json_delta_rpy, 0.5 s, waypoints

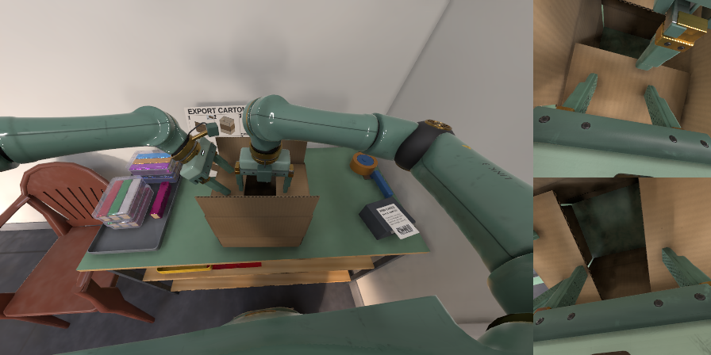R 420 -36 241, 1 5 -100, -14 -99 -5, 110. L 457 63 242, -7 -57 -82, -99 12 0, 70. Base. Head -7 50. Camera 127 -9 631, 64 -8 -77, -12 -99 0

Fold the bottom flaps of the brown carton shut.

{"right": {"position": {"x": 2.3, "y": 2.4, "z": -8.9}, "rotation": {"roll": -2.5, "pitch": 0.3, "yaw": 0.1}}, "left": {"position": {"x": 24.7, "y": 10.5, "z": 95.1}, "rotation": {"roll": 0.1, "pitch": -1.0, "yaw": -0.1}, "grip": 0.00}, "base": {"forward": 0.2, "left": -0.1, "turn_left": 0.0}, "head": {"pan": 0.1, "tilt": 0.0}}
